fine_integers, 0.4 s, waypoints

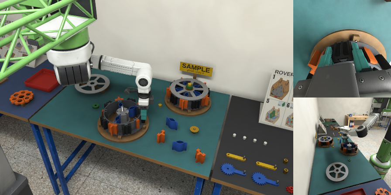R 674 -115 78, 0 0 -100, -94 -33 0, 45. Base. Camera -287 -543 984, 73 32 -60, 40 -92 0
67411,-11502,7758,25598,-18206,10,4478,0,0,0

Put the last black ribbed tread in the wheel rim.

67429,-11498,7724,25594,-18201,3,5978,2,2,-1
